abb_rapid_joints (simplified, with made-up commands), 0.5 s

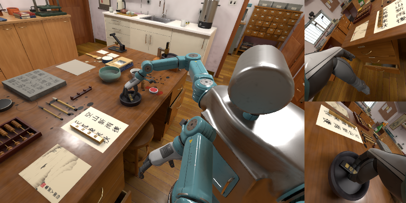R joints 100 114 -92 109 99 -45 -14, 402 -559 26, 0 0 -100, 100 8 0, 20, tips 15 28 124, 21 63 125, 4 63 125. L joints 106 4 -82 128 60 -116 114, 403 -26 92, 0 0 -100, -100 0 0, 96, tips 15 12 123, 21 -106 124, 4 -106 125. Torso joints 139. Camera 544 214 607, -28 -74 -61, -95 29 9
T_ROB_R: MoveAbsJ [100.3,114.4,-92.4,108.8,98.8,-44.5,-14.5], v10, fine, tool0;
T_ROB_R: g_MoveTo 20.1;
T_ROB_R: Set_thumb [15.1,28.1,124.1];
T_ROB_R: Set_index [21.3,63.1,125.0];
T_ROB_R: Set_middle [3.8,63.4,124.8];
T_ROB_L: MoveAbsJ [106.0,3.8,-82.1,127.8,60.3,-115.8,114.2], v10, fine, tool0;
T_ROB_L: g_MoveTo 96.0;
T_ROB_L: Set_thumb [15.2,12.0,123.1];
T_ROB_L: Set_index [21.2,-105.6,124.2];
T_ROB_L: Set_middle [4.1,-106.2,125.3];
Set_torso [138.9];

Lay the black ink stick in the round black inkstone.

T_ROB_R: MoveAbsJ [103.3,114.4,-90.3,109.2,98.2,-49.6,-12.9], v50, fine, tool0;
T_ROB_R: g_MoveTo 30.8;
T_ROB_R: Set_thumb [15.0,21.0,124.2];
T_ROB_R: Set_index [21.4,70.7,125.2];
T_ROB_R: Set_middle [3.8,70.9,125.0];
T_ROB_L: MoveAbsJ [105.7,4.0,-82.5,127.7,59.9,-115.5,114.1], v10, fine, tool0;
Set_torso [141.4];
